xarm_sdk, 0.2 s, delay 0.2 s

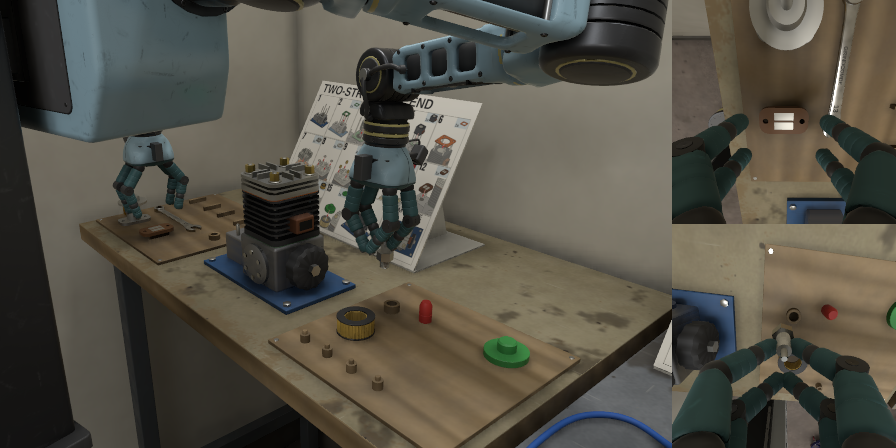R 362 -139 109, -8 1 -100, -8 -100 0, 7, tips 19 -12 130, 19 12 131, -19 4 131, -19 -6 131. L 359 359 63, 0 0 -100, 98 -21 0, 64, tips 18 40 131, 19 -40 131, -19 -40 131, -19 40 131. Base. Camera -278 -561 412, 74 57 -34, 61 -79 0
right.set_servo_cartesian([361.8, -139.2, 108.8, -179.8, 4.7, -4.7])
right.set_gripper_position(56)
right.move_thumb(18.5, -11.8, 130.3)
right.move_index(18.6, 11.8, 131.0)
right.move_middle(-18.6, 4.1, 130.9)
right.move_ring(-18.6, -6.1, 130.6)
left.set_servo_cartesian([359.1, 359.5, 62.8, 179.9, 0.1, 78.1])
left.set_gripper_position(486)
left.move_thumb(18.3, 40.1, 131.3)
left.move_index(18.6, -39.9, 131.3)
left.move_middle(-18.6, -39.9, 130.8)
left.move_ring(-18.6, 39.8, 130.9)
base.move(0.0, 0.0, 0.0)

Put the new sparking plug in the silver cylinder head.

right.set_servo_cartesian([365.1, -115.3, 167.8, -179.9, 5.1, 31.4])
right.set_gripper_position(0)
right.move_thumb(18.5, 2.5, 123.9)
right.move_index(18.6, -11.4, 118.6)
right.move_middle(-18.6, -19.2, 116.4)
right.move_ring(-18.6, 16.1, 117.2)
left.set_servo_cartesian([359.2, 359.8, 62.6, 179.9, 0.1, 78.0])
left.set_gripper_position(488)
left.move_thumb(18.4, 39.7, 131.1)
left.move_index(18.6, -39.7, 131.3)
left.move_middle(-18.6, -40.4, 130.7)
left.move_ring(-18.6, 40.2, 130.9)
base.move(0.0, -0.1, 0.0)
